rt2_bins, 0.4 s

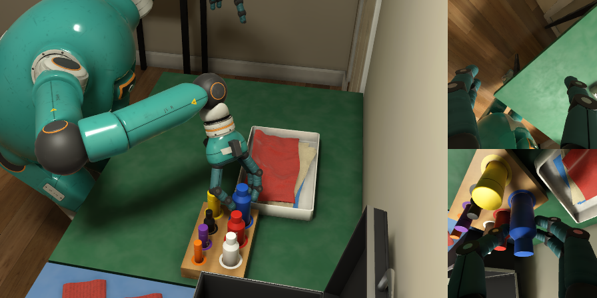R 547 -379 94, 34 -30 -89, 66 75 0, 33, tips 0 -25 145, 12 26 146, -12 24 147. L 381 306 203, 8 0 -100, 71 -71 6, 126, tips 0 75 145, 12 -74 146, -12 -74 146. Base. Camera 677 -1164 847, -16 77 -62, 98 21 0

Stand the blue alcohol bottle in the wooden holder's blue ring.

0 128 128 124 128 128 128 219 128 128 128 128 128 128 128 128 128 128 128 128 128 128 128 0 128 128 128 128 128 128 128 128 128 128 128 128
